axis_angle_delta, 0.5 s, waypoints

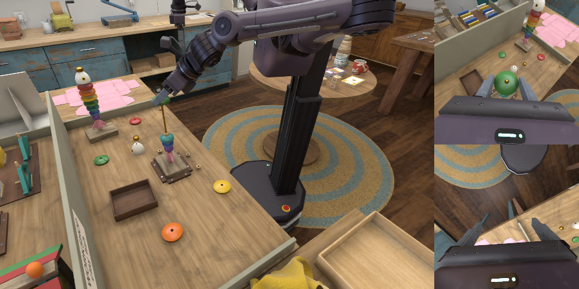R 459 -219 308, 1 -1 -100, -1 100 -1, 110. L 523 339 292, 67 -24 -71, -34 -94 0, 54. Camera 434 1018 626, -10 -78 -61, -99 12 0

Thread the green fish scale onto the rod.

right position: 0.0 0.0 0.0; rotation: -0.57 0.59 -0.58 0.1
left position: 0.0 0.0 -9.4; gripper: 4.8
